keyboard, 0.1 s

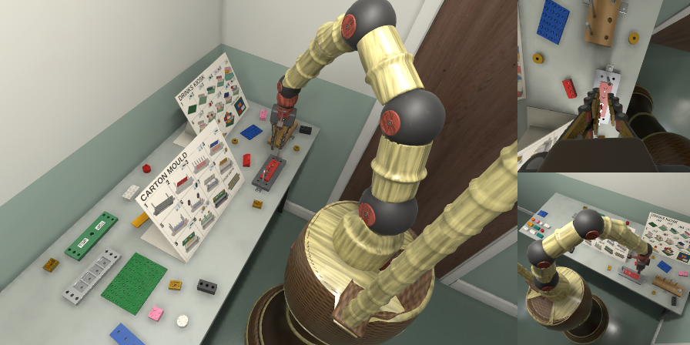R 172 858 910, 0 100 0, 98 0 -20, 16. Base. Camera 993, 8 75 65, 99 -11 0

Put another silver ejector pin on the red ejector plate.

> d8 r2 w22
